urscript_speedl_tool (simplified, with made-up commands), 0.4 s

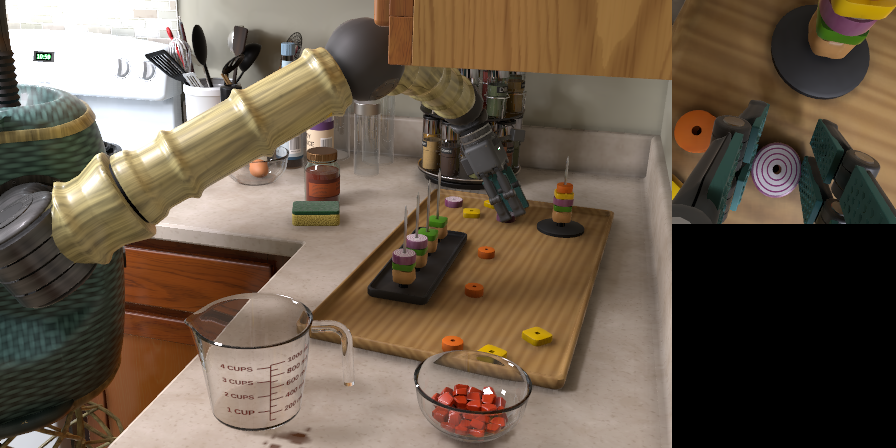R 352 537 1514, 47 86 -18, -36 0 -93, 35. Base. Camera 1490, 0 36 93, 100 0 0

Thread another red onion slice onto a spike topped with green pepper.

speedl(in_tool([0.032, 0.003, -0.056, 0.00, 0.00, 0.00]), a=5)
rq_move(184)
set_base([0.000, 0.000, 0.000])
